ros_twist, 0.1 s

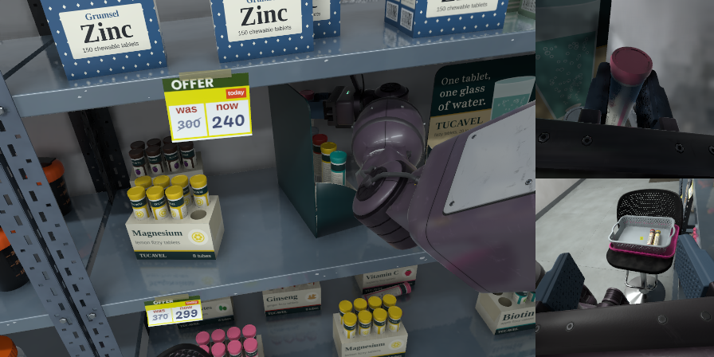R 328 -21 187, -28 96 -7, 96 28 4, 94. L 741 393 204, 48 87 -8, 88 -48 1, 28. Camera -102 579 555, 85 -8 -52, -14 -99 -8

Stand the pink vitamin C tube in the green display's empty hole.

right_twist: {linear: {x: 0.000, y: 0.000, z: 0.000}, angular: {x: 0.00, y: 0.00, z: 0.00}}
right_gripper: {position: 0.094}
left_twist: {linear: {x: 0.001, y: 0.019, z: -0.004}, angular: {x: 0.01, y: -0.01, z: 0.59}}
left_gripper: {position: 0.000}
